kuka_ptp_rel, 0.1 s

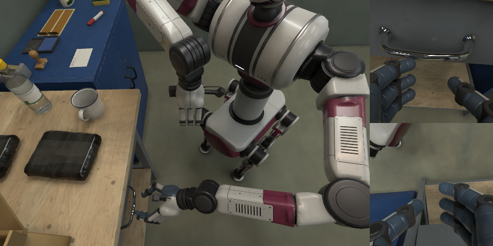R joints 152 17 69 114 -57 -70 39, 474 -17 205, 0 0 -100, 71 70 0, 20, tips 0 -19 145, 23 18 146, 0 18 147, -23 18 146. L joints 100 37 79 93 36 17 -42, 754 40 31, 61 -62 -50, -71 -70 1, 41, tips 0 31 145, 23 -29 147, 0 -28 146, -23 -28 146. Torso joints 94. Camera 737 239 724, -37 -40 -84, -70 71 -3

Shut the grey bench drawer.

R: PTP_REL {A1 -0.03, A2 -0.03, A3 -0.01, A4 -0.05, A5 0.00, A6 -0.01, A7 -0.03}
R: GRIP(19.9)
L: PTP_REL {A1 0.16, A2 -0.85, A3 -0.21, A4 -0.94, A5 0.27, A6 -0.17, A7 0.04}
L: GRIP(41.7)
